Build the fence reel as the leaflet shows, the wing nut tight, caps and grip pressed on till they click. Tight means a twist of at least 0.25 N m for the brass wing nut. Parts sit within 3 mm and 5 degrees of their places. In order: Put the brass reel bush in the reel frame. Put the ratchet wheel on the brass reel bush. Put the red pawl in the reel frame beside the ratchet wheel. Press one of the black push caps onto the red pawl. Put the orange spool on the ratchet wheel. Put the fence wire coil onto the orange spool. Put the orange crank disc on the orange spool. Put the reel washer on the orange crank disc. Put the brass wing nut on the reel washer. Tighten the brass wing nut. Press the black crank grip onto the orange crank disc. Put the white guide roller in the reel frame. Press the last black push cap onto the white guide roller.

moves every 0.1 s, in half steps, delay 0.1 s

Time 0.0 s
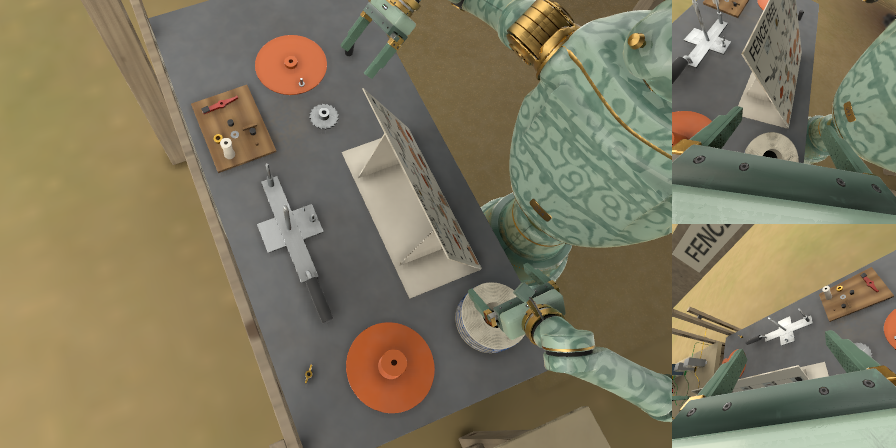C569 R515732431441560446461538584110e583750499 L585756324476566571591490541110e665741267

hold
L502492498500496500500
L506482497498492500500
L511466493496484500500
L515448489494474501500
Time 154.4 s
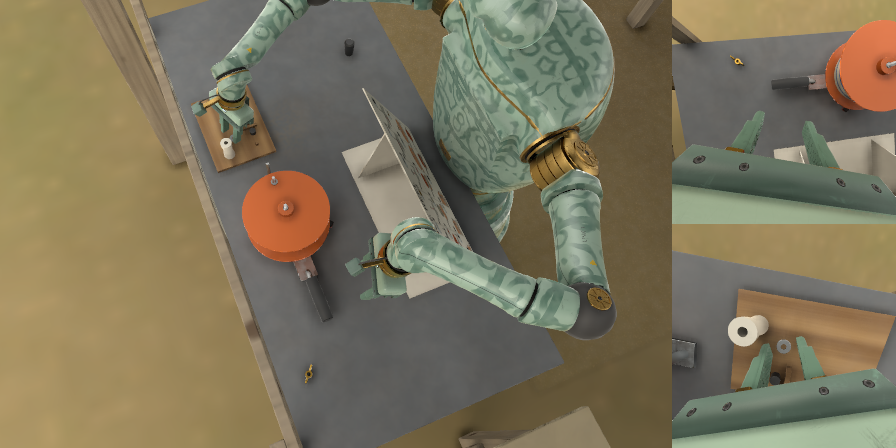C569 R438811434486598485428500570035e493745495 L520765325465594497493501600054e606717300

R500508498
R500508500
R502508500
R502510500
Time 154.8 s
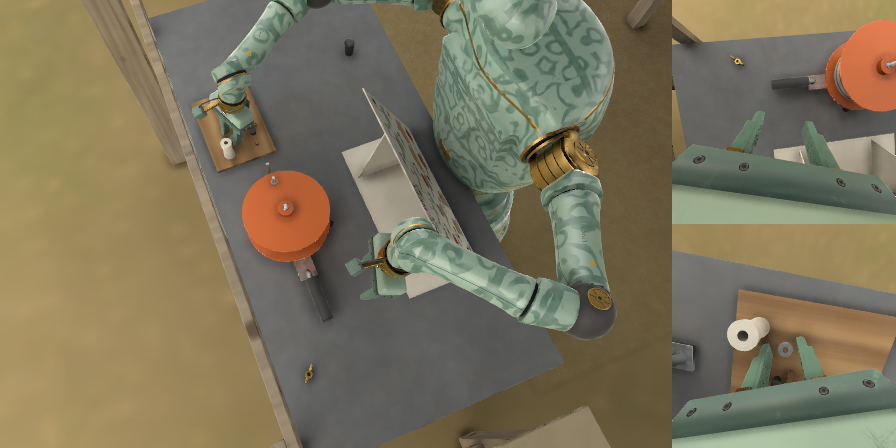C569 R438813433486598485428500570035e493746494 L520765325465594497493501600054e606717300

R502510500
R500510500
R500498500
hold
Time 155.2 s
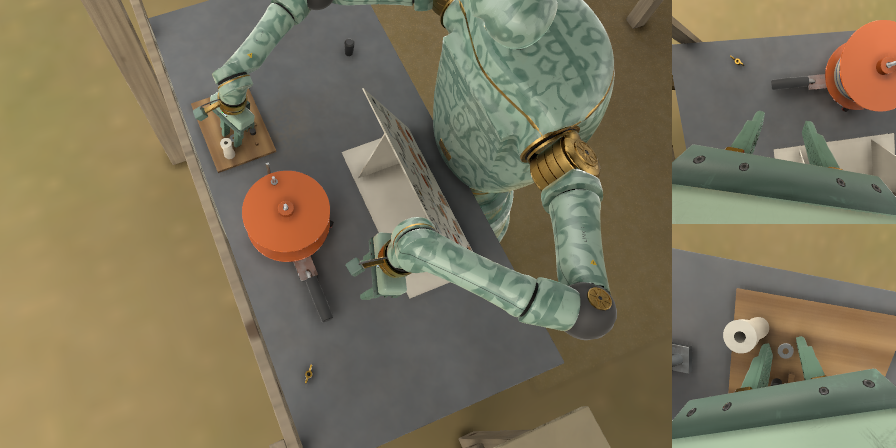C569 R438814433486598485428500570035e493747494 L520765325465594497493501600054e606717300

hold
R502500502
hold
hold
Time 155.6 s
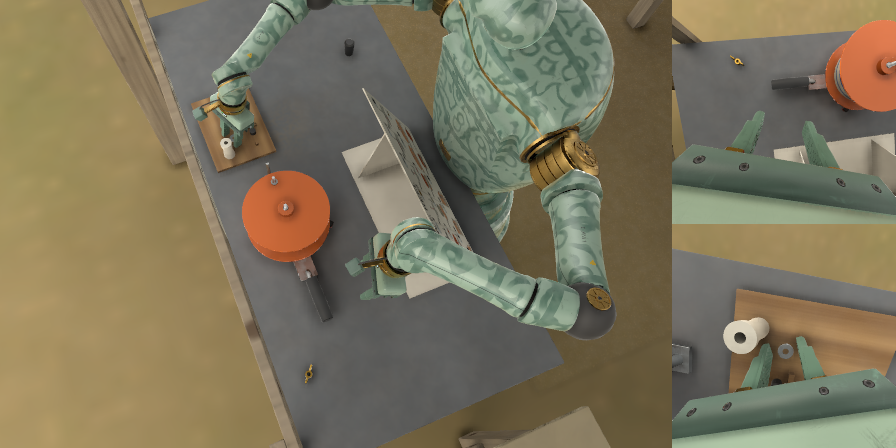C569 R438814433486598485428500570035e493747494 L520765325465594497493501600054e606717300

hold
R500500500500500500465
hold
hold
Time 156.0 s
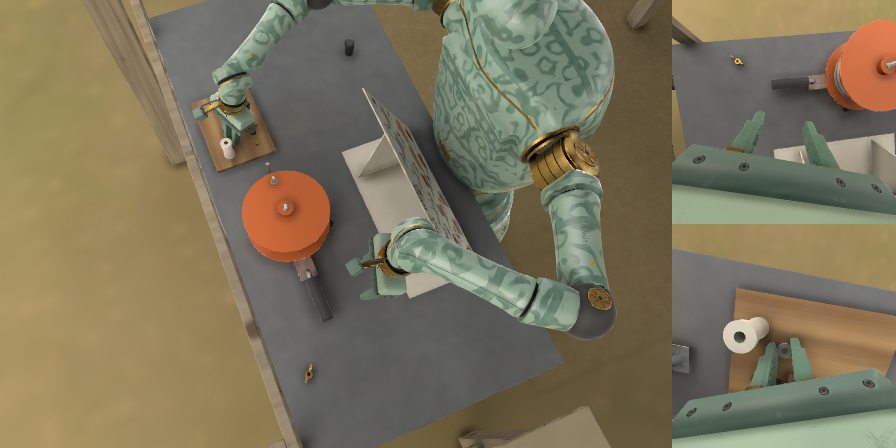C569 R438814433486598485428500570019e493747494 L520765325465594497493501600054e606717300

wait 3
R500488502
R500476502
R500458500
R504442500
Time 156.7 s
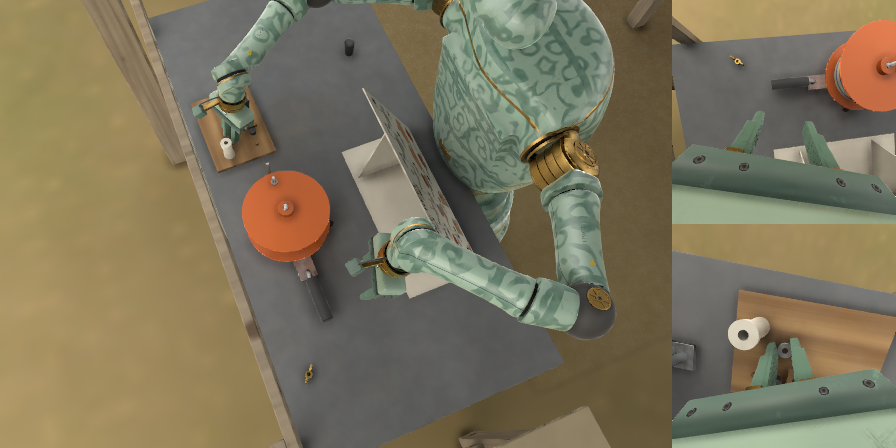C569 R438811433486598485428500570019e493746494 L520765325465594497493501600054e606717300

R513430491500498500500
R524426478500496500500
R538426458500494500500
R551428443500492500500
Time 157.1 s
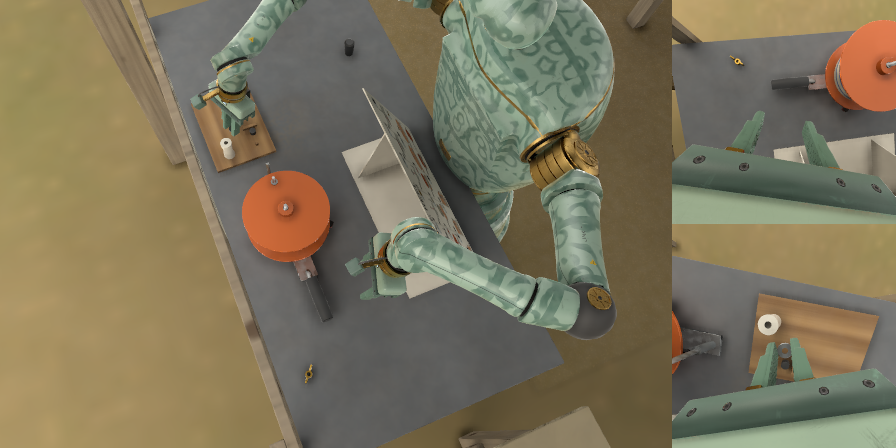C569 R443795428486598485427500568019e493737495 L520765325465594497493501600054e606717300

R558432434500490500500
R560436430500490500500
R561440424500490500500
R563446420500492498500
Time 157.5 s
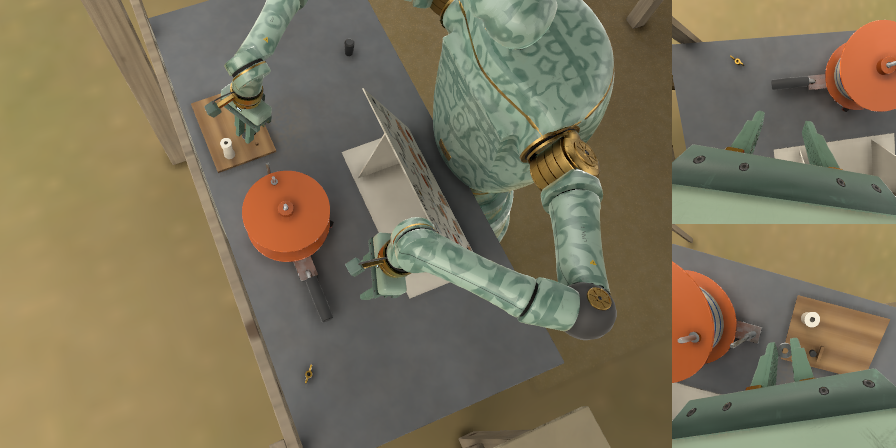C569 R455782414486598484422499563019e493729488 L520765325465594497493501600054e606717300

R563454416500492498500
R563462414500492500500
R562476410500492500500
R562488408498492500500
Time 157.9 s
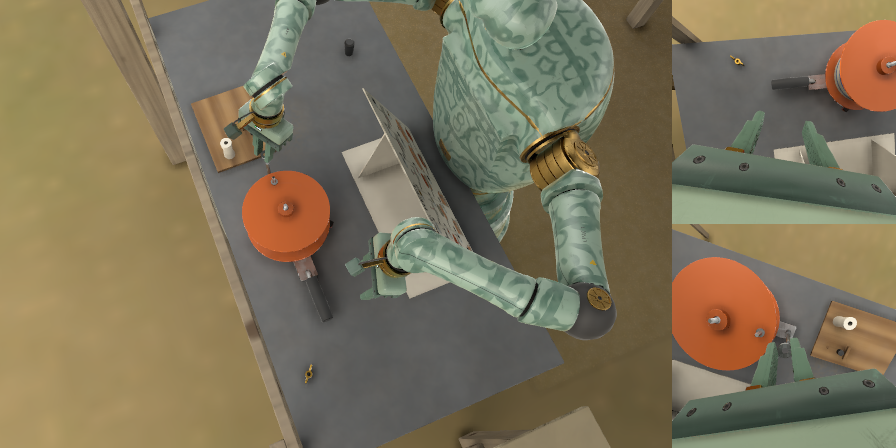C569 R466774398488598484419500559019e494725477 L520765325465594497493501600054e606717300

R556504411498492500500
R549516419498492500500
R537520438
R524516460498496502500
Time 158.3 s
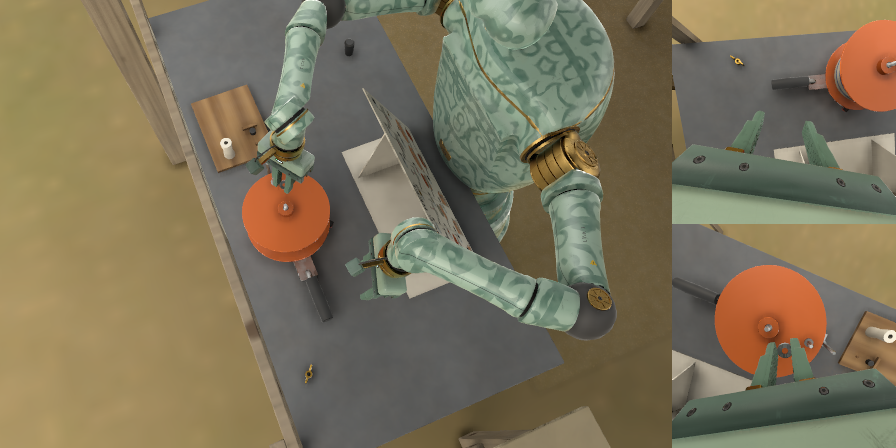C569 R477776379489598483416500554019e498725461 L520765325465594497493501600054e606717300

R512510481
hold
hold
hold
hold
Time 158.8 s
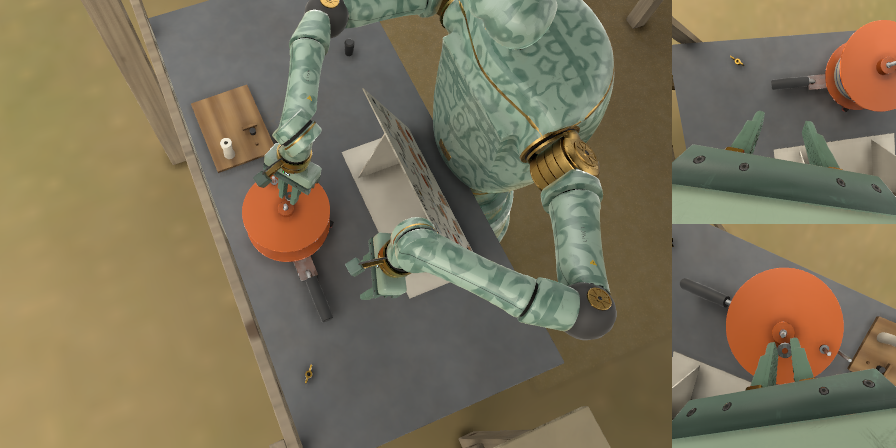C569 R479778376488598482415500553019e499726456 L520765325465594497493501600054e606717300

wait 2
R500500500
R498500498
R497502494
R497502492
R495502492
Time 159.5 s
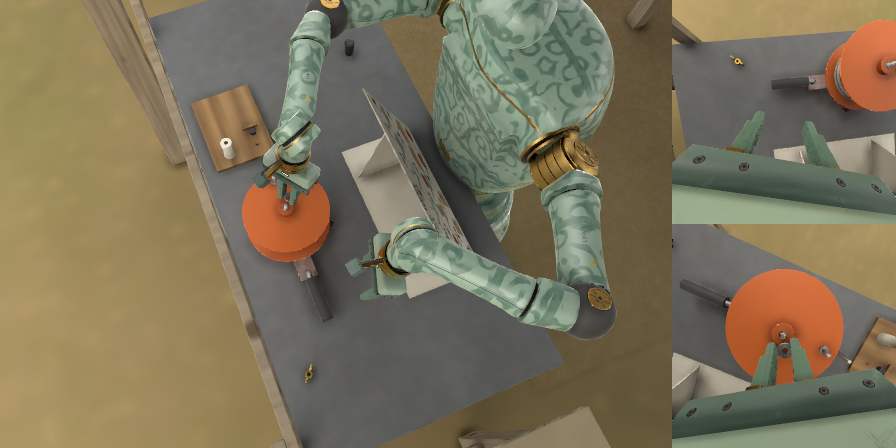C569 R479778375488598482415500553019e500727455 L520765325465594497493501600054e606717300

R495502492
R495502492
R495502492
R495504492
